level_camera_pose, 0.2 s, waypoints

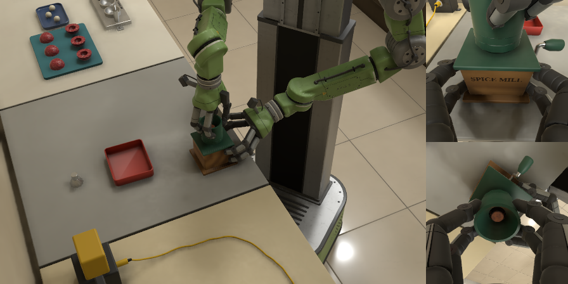R -43 1058 1099, 0 100 0, 52 0 85, 38, tips 19 -26 146, 18 27 146, -18 26 146, -18 -25 146. L -14 1139 1113, -86 34 -39, -41 1 91, 77, tips 18 46 146, 18 -47 146, -18 -47 146, -18 46 146. Base. Camera 2002, -3 71 70, 100 4 0
R489765525500600500552500585038t500500500i500500500m500500500r500500500 L496785528414534461459501591077t500500500i500500500m500500500r500500500 B500500500

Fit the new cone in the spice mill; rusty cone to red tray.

R489765525500600500468500595023t499534484i500451473m500452472r500547472 L497785528414534461459500591062t500462491i499557480m499557480r499444481
